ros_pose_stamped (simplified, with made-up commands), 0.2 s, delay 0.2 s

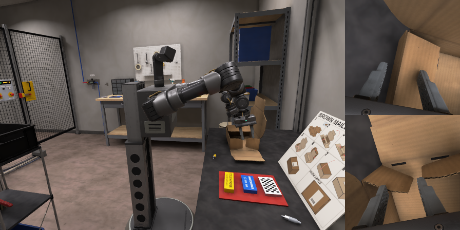R 564 -91 78, 21 0 -98, -98 4 -21, 45. L 563 119 85, 42 -13 -90, -4 -99 13, 48. Base. Camera 281 -1149 476, -13 96 -24, 99 13 -5
right_pose: {position: {x: 0.5636, y: -0.0908, z: 0.0785}, orientation: {x: -0.689, y: 0.717, z: -0.074, w: 0.074}}
right_gripper: {position: 0.0455}
left_pose: {position: {x: 0.5626, y: 0.1187, z: 0.0849}, orientation: {x: 0.974, y: -0.007, z: 0.218, w: 0.067}}
left_gripper: {position: 0.0479}
base: {forward: 0.0000, left: 0.0000, turn_left: 0.000}

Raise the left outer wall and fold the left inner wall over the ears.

right_pose: {position: {x: 0.5638, y: -0.0946, z: 0.0673}, orientation: {x: -0.690, y: 0.718, z: -0.068, w: 0.064}}
right_gripper: {position: 0.0470}
left_pose: {position: {x: 0.5630, y: 0.1083, z: 0.0491}, orientation: {x: 0.975, y: -0.028, z: 0.218, w: 0.004}}
left_gripper: {position: 0.0278}
